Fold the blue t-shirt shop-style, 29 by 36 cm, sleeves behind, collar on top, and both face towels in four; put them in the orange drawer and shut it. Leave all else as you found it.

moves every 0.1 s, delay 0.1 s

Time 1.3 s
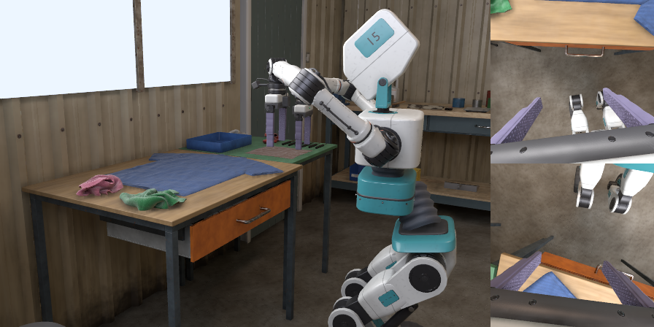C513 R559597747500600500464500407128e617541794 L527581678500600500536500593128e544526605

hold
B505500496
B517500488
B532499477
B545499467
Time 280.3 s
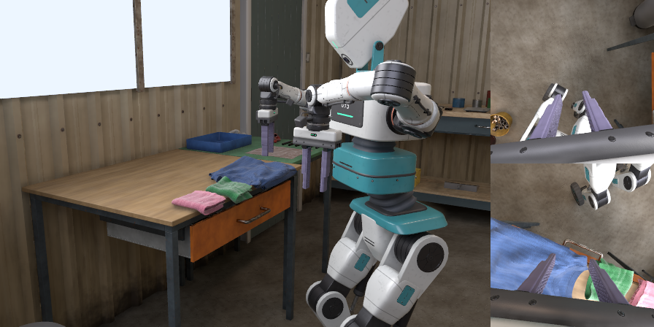C513 R522599717500600500469500405070e572552772 L549599587499600501417498556043e578519519

R502500501 B490500459
R501500501 L500500501 B488501450
R501500501500501500500 L500500501500501500500 B487501442
L500500501 B486501436
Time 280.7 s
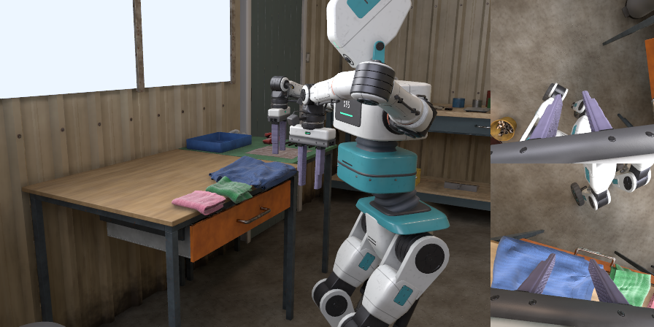C513 R538599730500600500456500410070e597552777 L547599598499600501426498567043e565519526

B485501430
B483501426
L500500500 B483501423
B483501422
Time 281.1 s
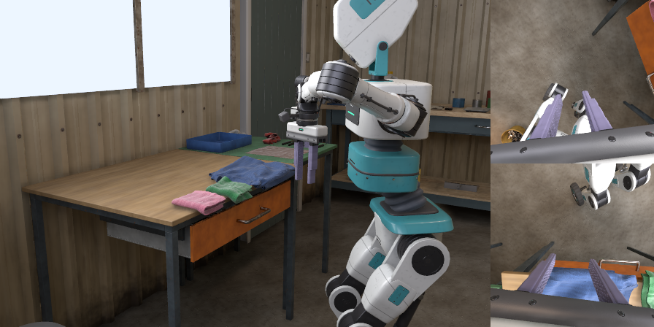C513 R566599746500600500437500423070e636552779 L546599615499600502443498582043e547519542

B483501423
B483501425
B484501428
B485501433
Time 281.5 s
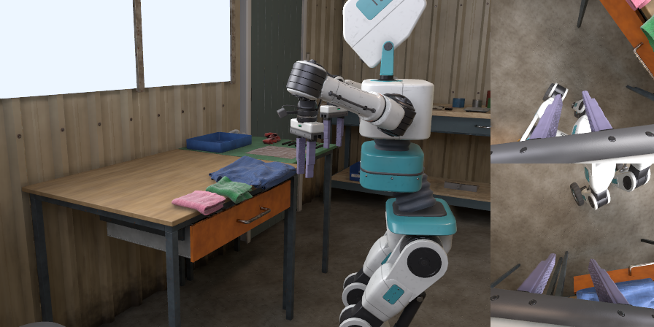C513 R600599755500600500420500440070e674552771 L549599633500600502463498593043e534519561

B487501439
B488501446
B490501454
B492500463
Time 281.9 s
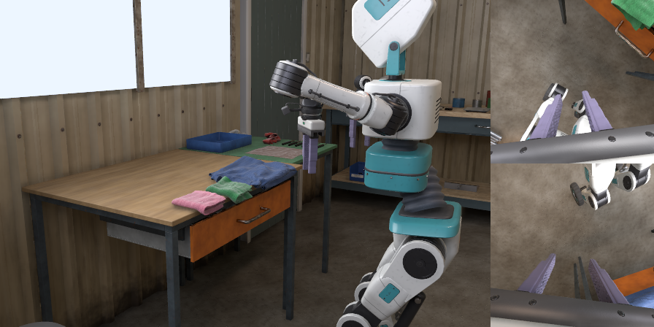C513 R627599757500600500411500455070e701552760 L554599646500600502481498598043e526519577

R499500500 B494500474
L499500499 B497500484
R498500500
hold
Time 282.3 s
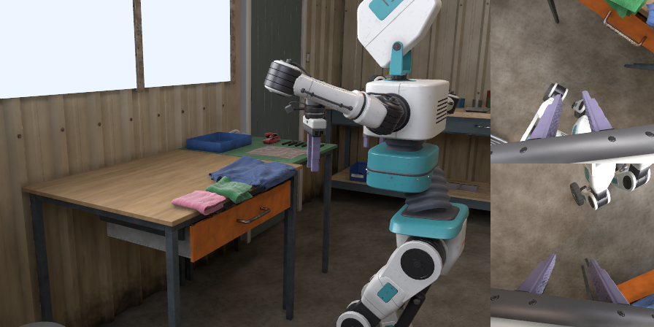C513 R637599756500600500408500462070e709552756 L557599650500600502488498599043e525519582

R500500500
hold
hold
hold
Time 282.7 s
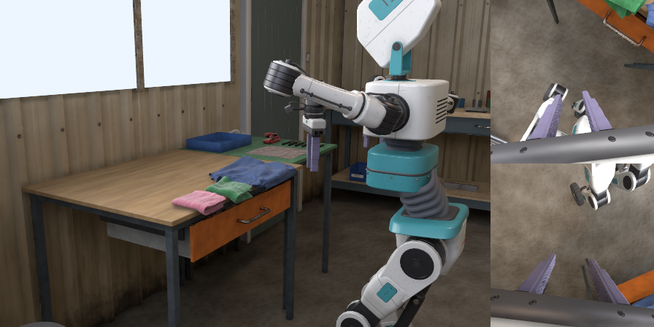C513 R636599756500600500408500461070e708552756 L557599650500600502488498599043e525519582

hold
L502501501500499499500
L507502503502498496500
L514503505503496492500
L520503508505493489500e499507494
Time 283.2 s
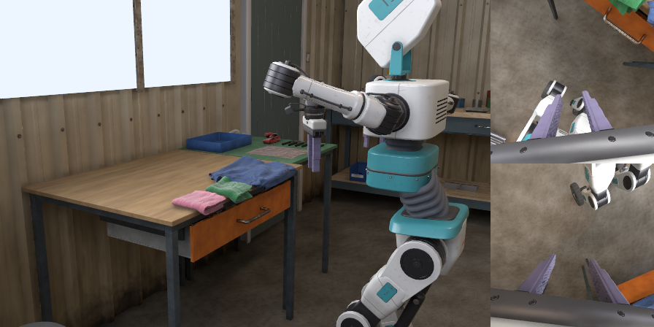C513 R636599756500600500408500461070e708552756 L560599651506600504484497599043e524521581

L526503512506490485500e499507492
L531501515507487481500e498512489
L533497519508484478500e498515488
L534492523509482475500e499517486
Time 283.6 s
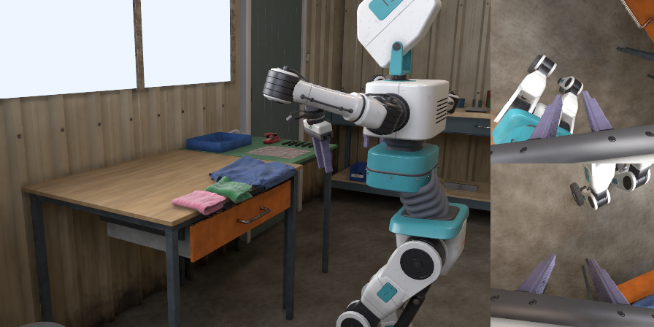C513 R636598756500600500408500461070e708552756 L573600658531593518464494593043e523526577

L533486527509479472500e499520483
L528479531508475470500e500520483
L520473534508472468500e502520481
L509469537508469466500e503522478
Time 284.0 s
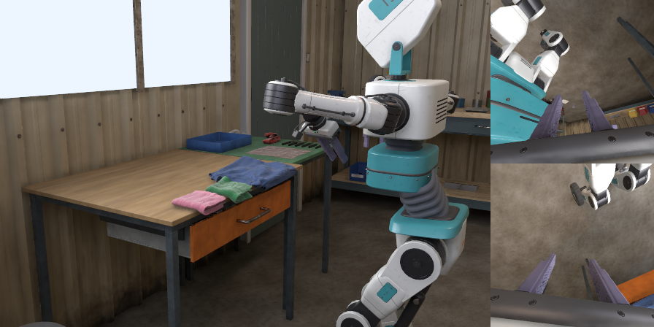C513 R636599756500600500408500461070e708552756 L585591672556570545432507573043e524534570

L495466538507466464500e505521478
L478467536506464463500e507520477
L462471532505463463500
L446477526504461464500
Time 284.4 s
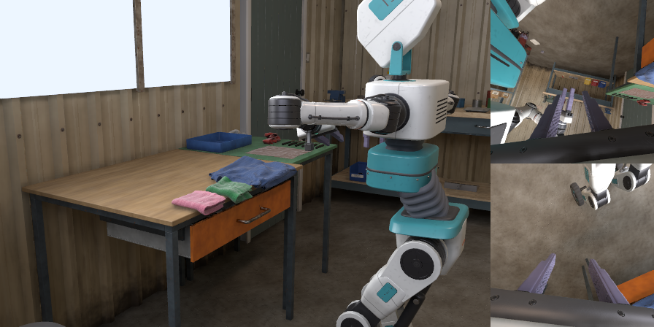C513 R636598756500600500408500461070e708552756 L576577687550533580417546532043e526543561

L433487517502460464500
L425498506502459466500
L419510494501459468500
L418520481500460470500
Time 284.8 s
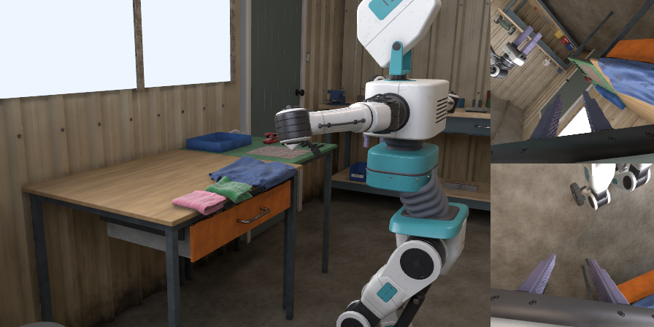C513 R636599756500600500408500461070e708552756 L544576690505516599447584489043e532549551

L421529469499460472500
L428536459498461475500
L437540451497463478500
L447541445497466481500
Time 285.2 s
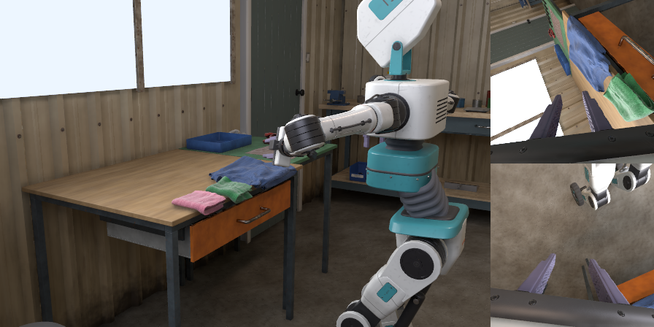C513 R636599756500600500408500461070e708552756 L512591673457526587496595470043e538552543

L458540443496469484500
L468536445496472486500
L477531449496475489500
L484526455496480491500
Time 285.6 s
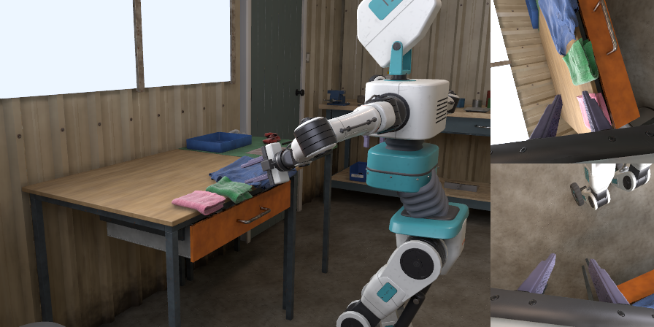C513 R636599756500600500408500461070e708552756 L497607648432542560531591471043e543552537

L489520463496484493500
L493514472497488496500
L497508484498493498500
L499503493
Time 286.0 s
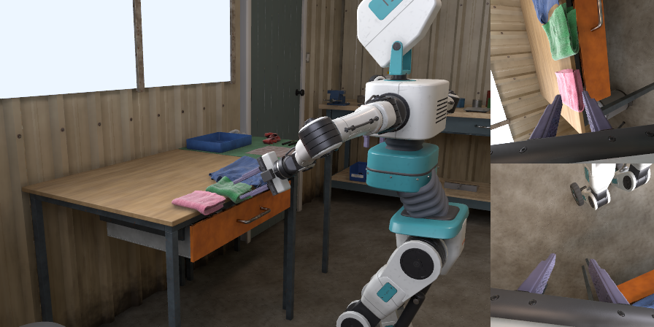C513 R636599756500600500408500461070e708552756 L494614636426550545542587474043e545552535

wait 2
L500500501
R499500500
R497501498499500501500
R493501496498501502500
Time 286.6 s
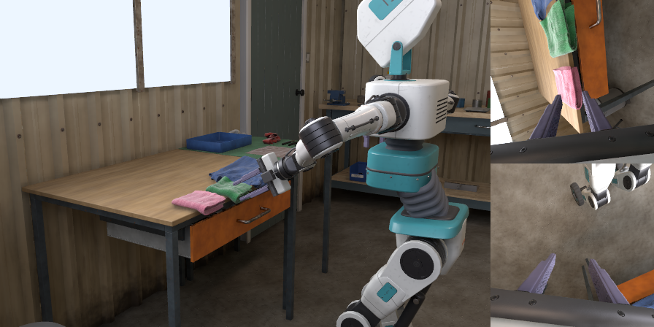C513 R636599756500600500408500461070e708551756 L494614635426550545542587474043e545552535

R488502494498501503500
R484503492497501504500
R479503489495502505500
R475503486493503506500
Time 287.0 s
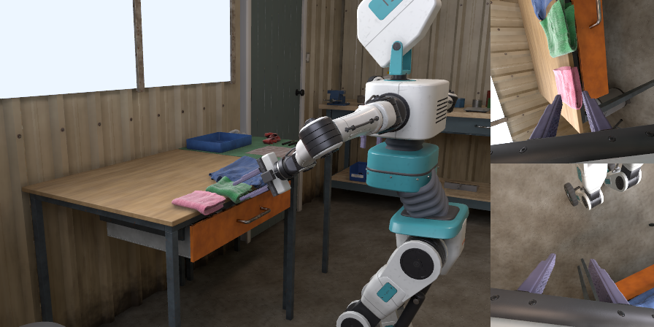C513 R630600753495600495407494463070e706550758 L494614635426550545542587474043e545552535

R471503482492504507500
R468502478491505507500
R464502475489505508500
R461501472487506509500
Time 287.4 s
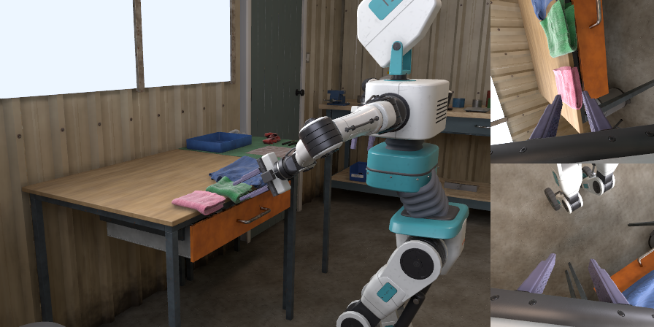C513 R617601745485597483406480471070e700546762 L494614635426550545542587474043e545552535

R459500468485508509500
R458498465483510508500
R456496463481511507500
R454494461479512507500
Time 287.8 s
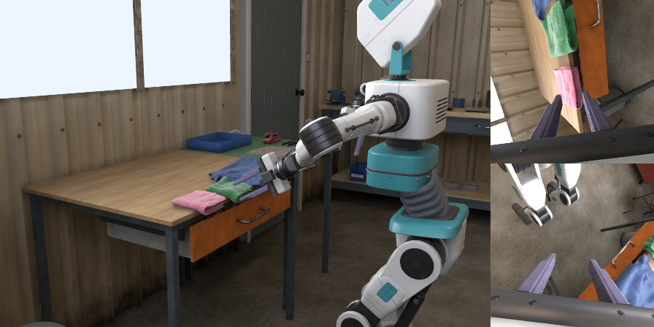C513 R598601730470589464407465490070e691543766 L494614635426550545542587474043e545552535

R453492461477514506500
R452490461475516505500
R452488462473518503500
R452487465472519502500
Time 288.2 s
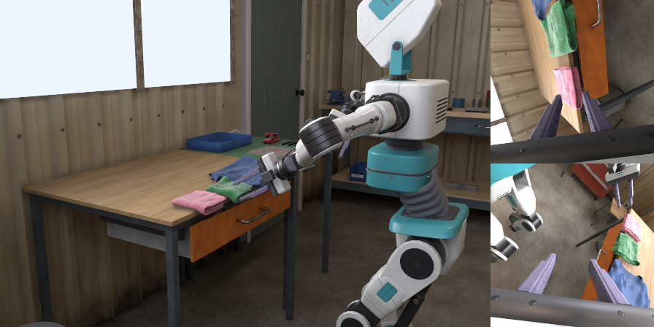C513 R578597713454569444411461524070e679543771 L494614635426550545542587474043e545552535

R452487469471520500500
R452489474470521498500
R452491479469522497500
R453495485469524495500
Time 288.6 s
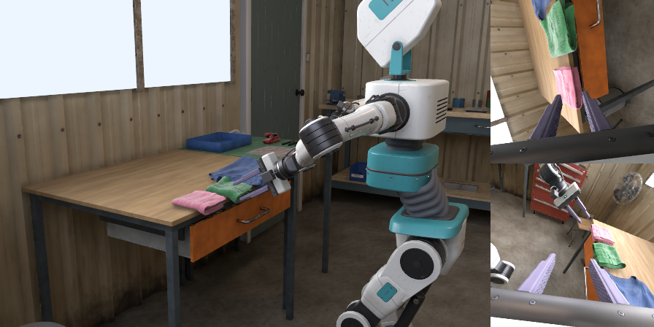C513 R557592700437544436424483563070e664547773 L494614635426550545542587474043e545552535

R456500490469525494500
R459505495469525493500
R463511500469526491500e471525495
R468518504470526490500e471523493
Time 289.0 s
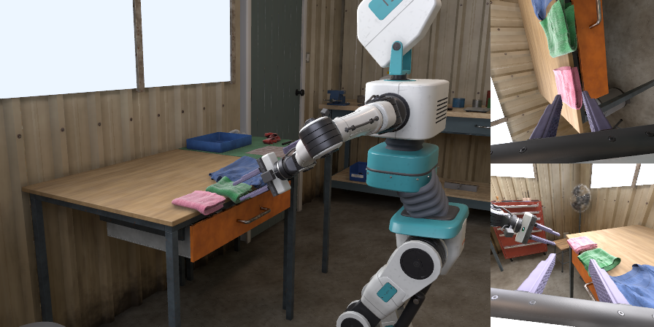C513 R538593696418524447453525584070e651557772 L494614635426550545542587474043e545552535

R473523506471526490500e472525490
R479528507472526489500e474526488
R486532507473526489500e475525487
R494535506474526489500e477526485
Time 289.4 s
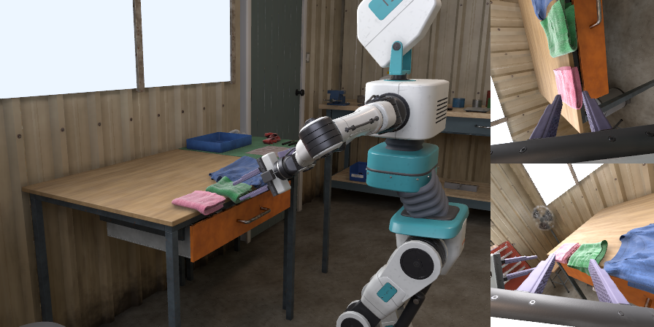C513 R527604698406520473493566575070e639568767 L494614635426550545542587474043e545552535

R501536505476525489500e479524484
R506535503477525489500e481524483
R511534502479524489500e483523482
R517533500481523490500e485521482
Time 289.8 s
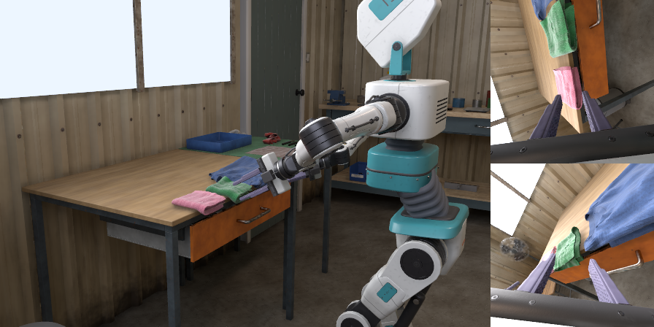C513 R528620700405531500529587541070e631578759 L494614635426550545542587474043e545552535

R521530498483522491500e486520482
R523528496485521491500e488520481
R524524496487519492500e490517482
R526521496489518493500e491514483
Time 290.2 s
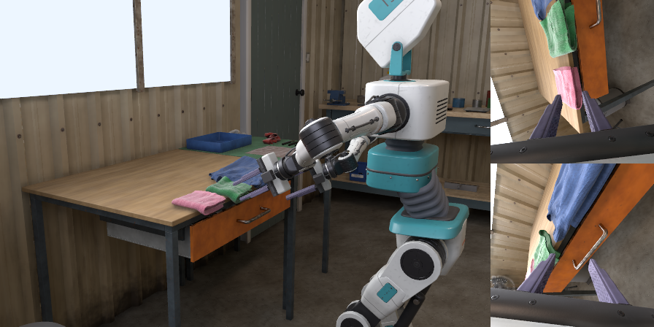C513 R537633699414547520549587505070e626587751 L494614635426550545542587474043e545552535

R526519495490517494500e491513484
R524515495492515494500e492512485
R523512495494513495500e494511486
R520509496495511496500e496509488
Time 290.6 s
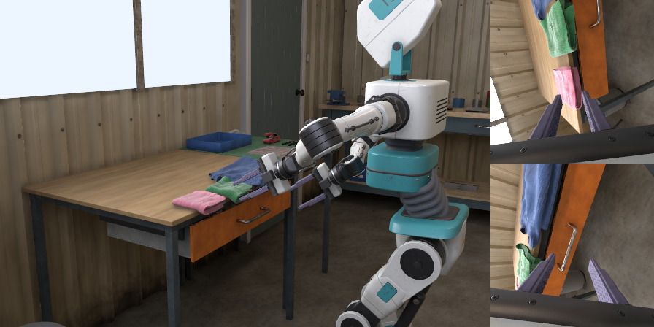C513 R548640697425558532554582481070e622592745 L494614635426550545542587474043e545552535

R518508497496509496500e497508490
R515506497497508497500e497506491
R511504498498506498500e497504492
R507503498499504498500
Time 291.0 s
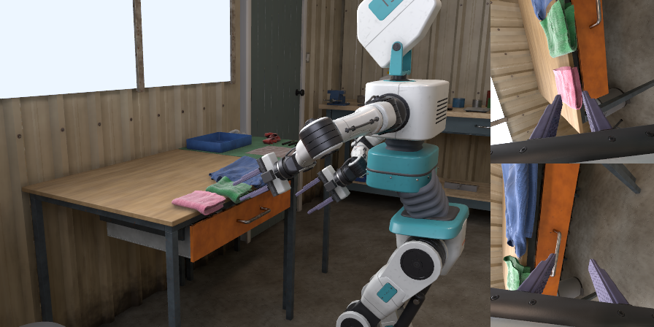C513 R556643695433563538555578469070e621595741 L494614635426550545542587474043e545552535

R504502500
hold
R500500500
hold
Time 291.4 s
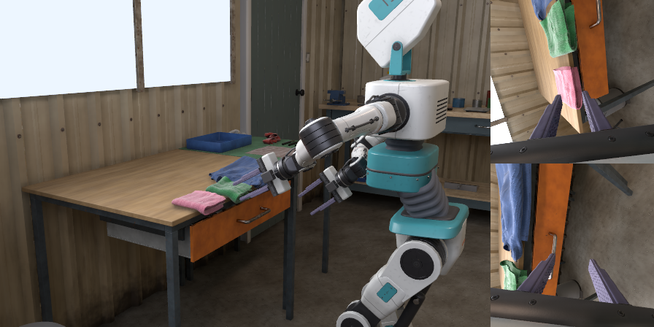C513 R557644695434564540555577467070e621595740 L494614635426550545542587474043e545552535

R500500500
R496501502500500500492
R482505508
R468508513500500500484
R463510516
